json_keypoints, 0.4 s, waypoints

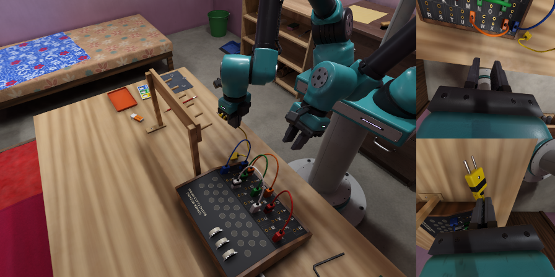R 615 -125 130, 1 0 -100, -100 -7 -1, 3. L 568 73 162, 41 -6 -91, -12 -99 1, 24. Camera 1038 348 689, -39 -59 -71, -80 60 -5
{"right": {"points": [614.4, -125.7, 249.6, 626.6, -124.5, 129.7, 603.5, -126.1, 129.5]}, "left": {"points": [518.4, 79.8, 270.9, 565.0, 51.1, 161.9, 570.4, 94.9, 161.6]}}

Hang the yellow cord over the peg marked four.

{"right": {"points": [595.3, -141.4, 290.2, 605.6, -142.2, 170.3, 585.6, -139.9, 170.2]}, "left": {"points": [519.0, 79.6, 271.3, 565.0, 51.3, 161.9, 570.4, 95.1, 161.7]}}
